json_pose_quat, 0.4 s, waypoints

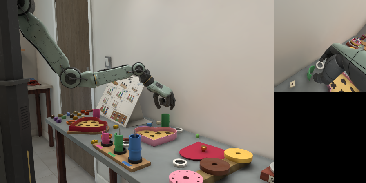R 380 -641 932, 33 -5 -94, -17 -98 0, 33, tips 20 20 148, 20 92 150, 8 52 90, -13 48 79. Base. Camera -990 -809 1262, 96 23 -17, 23 -97 -1
{"arm": {"position": [0.380, -0.641, 0.932], "rotation": [0.012, 0.982, -0.086, 0.167], "gripper": 0.033, "thumb": [0.020, 0.020, 0.148], "index": [0.020, 0.092, 0.150], "middle": [0.008, 0.052, 0.090], "ring": [-0.013, 0.048, 0.079]}, "base": [0.000, 0.000, 0.000]}

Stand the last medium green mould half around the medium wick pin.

{"arm": {"position": [0.402, -0.644, 0.915], "rotation": [0.013, 0.979, -0.071, 0.190], "middle": [0.008, 0.053, 0.089], "ring": [-0.013, 0.049, 0.079]}}
